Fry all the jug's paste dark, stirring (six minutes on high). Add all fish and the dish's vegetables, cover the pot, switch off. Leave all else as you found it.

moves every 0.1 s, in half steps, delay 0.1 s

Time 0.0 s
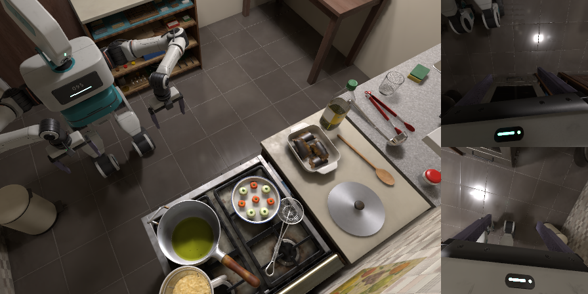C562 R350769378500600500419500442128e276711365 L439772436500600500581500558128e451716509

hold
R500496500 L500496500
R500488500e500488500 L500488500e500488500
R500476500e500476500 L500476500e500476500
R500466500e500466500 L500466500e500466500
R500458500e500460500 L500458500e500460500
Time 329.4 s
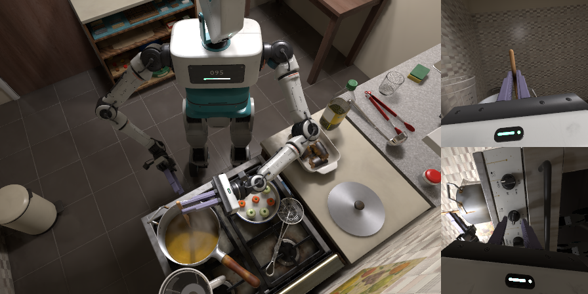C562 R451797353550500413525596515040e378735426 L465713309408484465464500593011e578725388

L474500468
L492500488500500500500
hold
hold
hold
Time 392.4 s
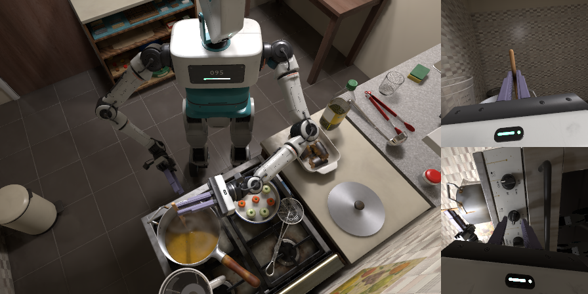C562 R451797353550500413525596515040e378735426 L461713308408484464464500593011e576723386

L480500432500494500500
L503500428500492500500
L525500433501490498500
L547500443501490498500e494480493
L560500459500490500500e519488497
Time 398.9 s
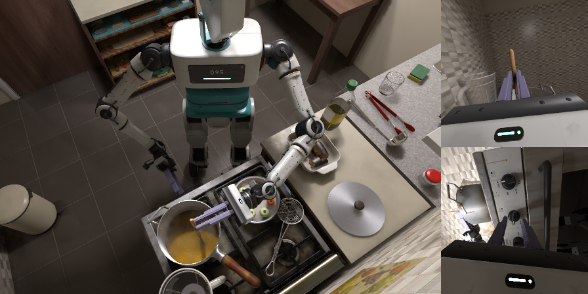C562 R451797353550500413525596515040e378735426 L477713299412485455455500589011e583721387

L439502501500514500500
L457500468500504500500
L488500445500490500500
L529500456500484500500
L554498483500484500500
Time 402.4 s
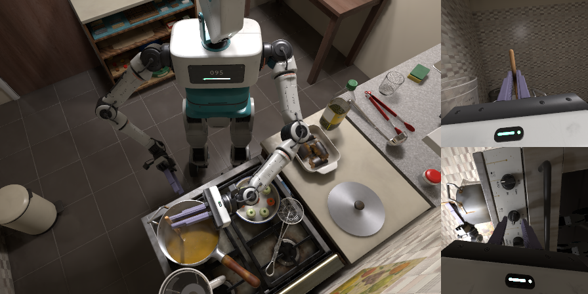C562 R451797353550500413525596515040e378735426 L459713297409484463462500593011e567719382

L563500478500486500500
L566502507500488500500
L548500537500496500500
L521498556500506500500
L482500551500514500500e518494503
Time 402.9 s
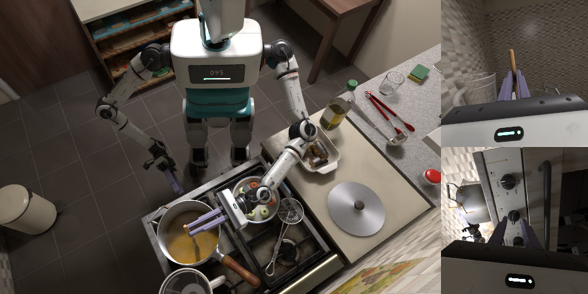C562 R451797353550500413525596515040e378735426 L474713294413484454453500588011e578721385

L453502531500518500500
L449498492
L462498461500500500500
L479500468
L494500489
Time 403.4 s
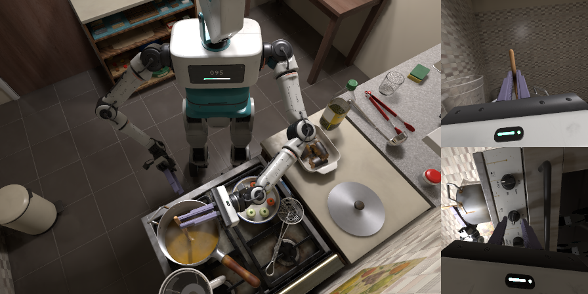C562 R451797353550500413525596515040e378735426 L465713297409484462461500592011e572719383

hold
hold
hold
hold
hold
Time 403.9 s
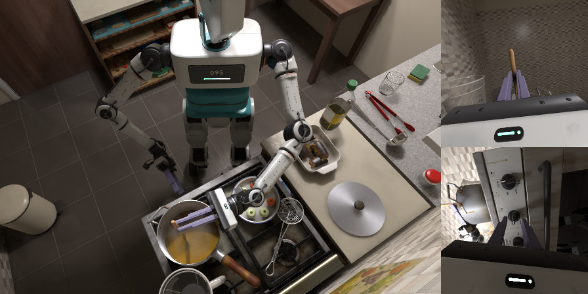C562 R451797353550500413525596515040e378735426 L464713296409484461461500592011e570718382

L525500480500490500500
L549500464500484500500
L561500488500488500500
L560498522
L542498551500502500500
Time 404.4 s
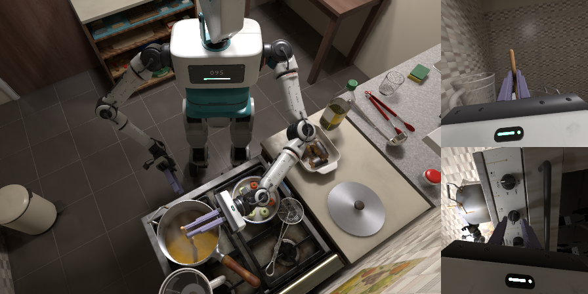C562 R451797353550500413525596515040e378735426 L473713292413485454453500589011e576720384

L512498567499510502500
L479500567499512502500
L456500556498512499500
L439500534500512500500
L429500510500510500500
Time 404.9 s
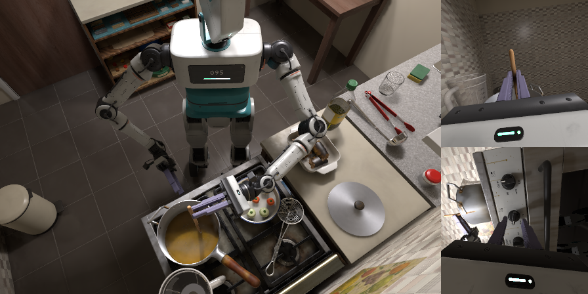C562 R451797353550500413525596515040e378735426 L474713308410484460459500591011e586723389

L431500483e438486471
L441500463
L460500445
L478500433500496500500
L501500429500492500500
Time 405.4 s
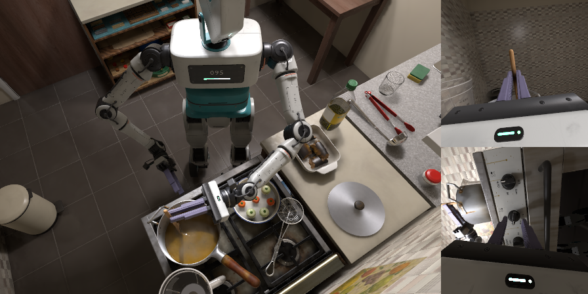C562 R451797353550500413525596515040e378735426 L457713302408484464464500593011e569720382

L521500433500490500500
L543500442500488500500
L558500457502488501500
L569500478500490500500
L572500499500492500500
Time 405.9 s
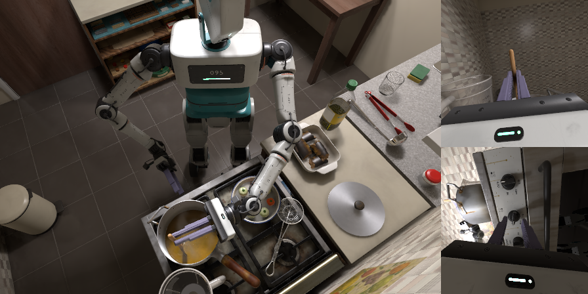C562 R451797353550500413526596515040e378735426 L464713285411484456456500590011e561716380

L566500523
L556500542
L539500559500502500500
L518498568500504500500e566508529
L494500569500508500500
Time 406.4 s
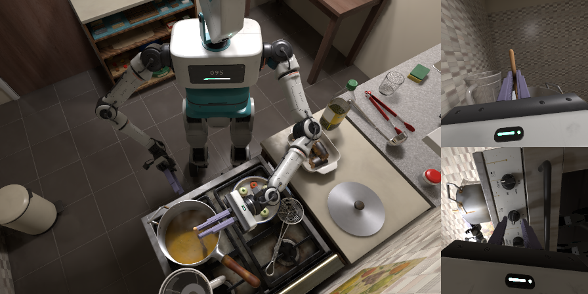C562 R451797353550500413525596515040e378735426 L481713293413484453453500588011e582721387

L470502563500512500500
L448500548500512500500
L435498528500512500500
L433498501498510499500
L440500473500506500500
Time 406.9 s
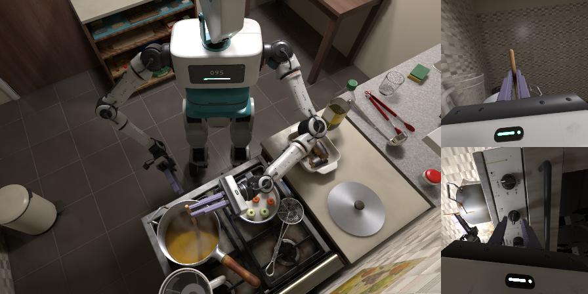C562 R451797353550500413525596515040e378735426 L471713307409485461461500592011e584722388

L459500451500500500500
L484500438500494500500
L521500442500488500500
L549500459500482500500
L557500497500486500500
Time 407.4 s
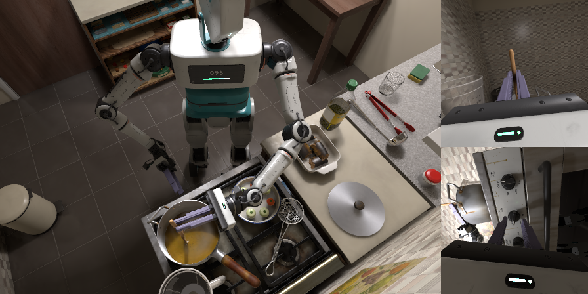C562 R451797353550500413525596515040e378735426 L463713296409484462461500592011e570719382

L545500533
L508500549500508500500
L470498546500518500500e504486495
L446500515500516500500
L444500477
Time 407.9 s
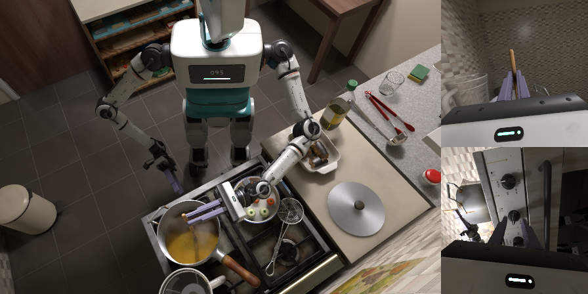C562 R451797353550500413525596515040e378735426 L470713302410484460460500592011e580721386

L469500449500496500500
L502500436500488500500
L537500446500486500500
L559500466500486500500
L569500494500490500500
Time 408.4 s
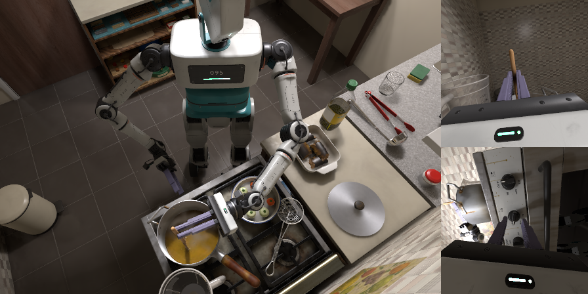C562 R451797353550500413525596515040e378735426 L464713291410484459458500591011e567718381

L566500523
L552500547
L531498562500504500500
L504498571500508500500
L480500570500510500500
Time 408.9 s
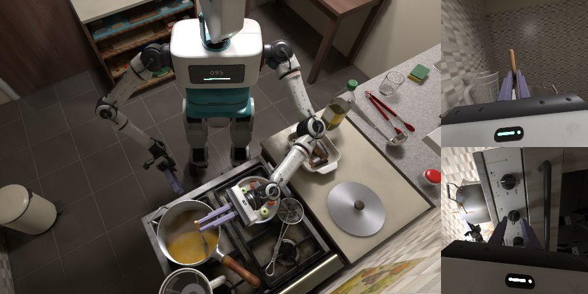C562 R451797353550500413525596515040e378735426 L481713296413485453453500588011e585721388

L460500557499512502500
L444500542499512502500e485500494
L433500522500510500500
L428500503501506498500
L433500479500504500500
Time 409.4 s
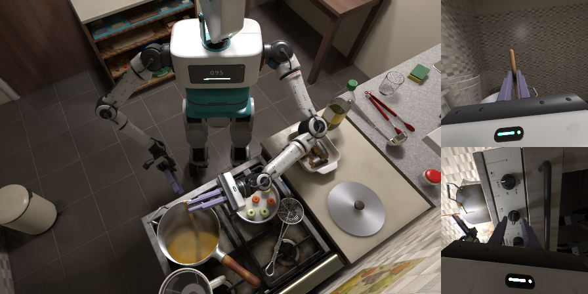C562 R451797353550500413525596515040e378735426 L469713311409484463462500593011e585722389

L443500460500502500500
L461500443500498500500
L478500433500494500500
L503500430500492500500
L518500434501492498500
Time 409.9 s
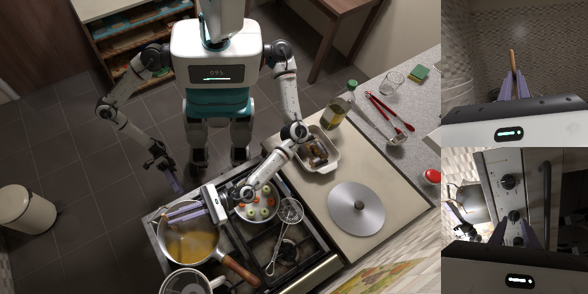C562 R451797353550500413525596515040e378735426 L456713299408484463463500593011e566719382

L517500459
hold
L502500501500498500500
L502500501
hold
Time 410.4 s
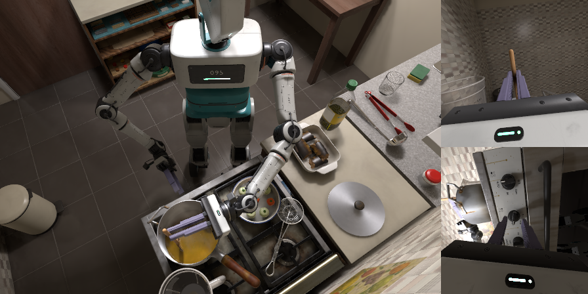C562 R451797353550500413525596515040e378735426 L459713290410485460459500591011e560716380

hold
hold
L500500500
L506500496
L529500482500496500500
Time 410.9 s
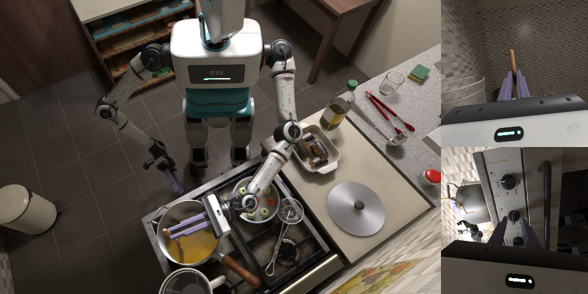C562 R451797353550500413525596515040e378735426 L459713290410485460459500591011e560716380

L554500472500490500500
L569500485499490502500
L570500509499494502500
L560500533500496500500
L544498552
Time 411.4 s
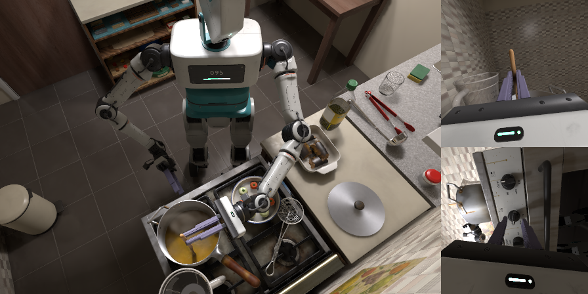C562 R451797353550500413525596515040e378735426 L473713287413484454453500588011e571718382

L517498565500504500500e563510526
L490500567500510500500e538504518
L463500554499514502500e503502503
L443500533499516502500e473496487
L436500498500512500500e446490474
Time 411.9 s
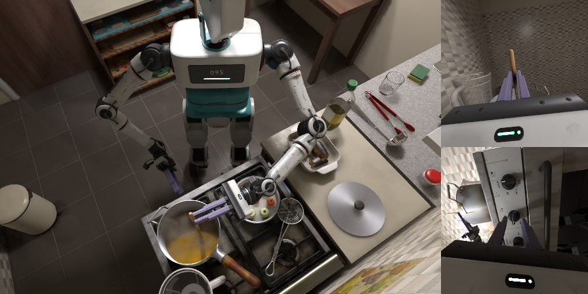C562 R451797353550500413525596515040e378735426 L475713303411484458457500591011e584721388

L449500466
L484500448500494500500
L521500448500484500500
L548500478500484500500
L552500515500490500500
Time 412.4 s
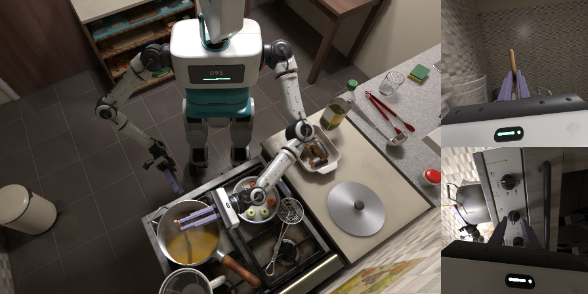C562 R451797353550500413526596515040e378735426 L466713296410484460460500591011e573719383

L527498545500504500500
L491498559500514500500
L457500543500516500500
L438502516500512500500
L438500483
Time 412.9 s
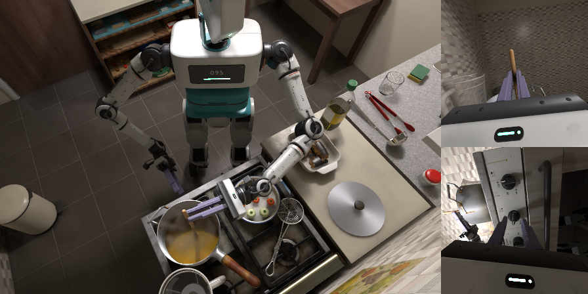C562 R451797353550500413525596515040e378735426 L470713304409484461461500592011e581721386

L452500454
L476500436500494500500
L503500430500488500500
L532500437500488500500
L552498452500488500500e508486497
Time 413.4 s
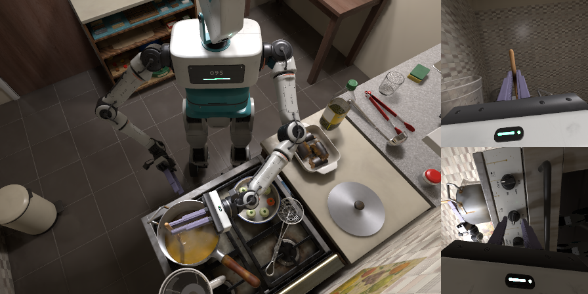C562 R451797353550500413525596515040e378735426 L460713292410484460460500592011e563718381

L567498473500490500500
L572500497500492500500
L567502521
L557500540
L539498559500502500500
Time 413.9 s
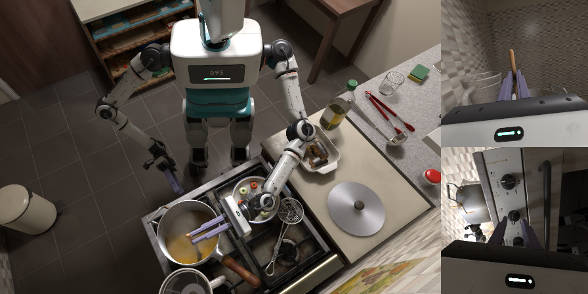C562 R451797353550500413525596515040e378735426 L477713288413484453453500588011e575718383

L520498568500504500500
L497500570500508500500
L477500568500510500500
L456500556500510500500
L440500541499510502500
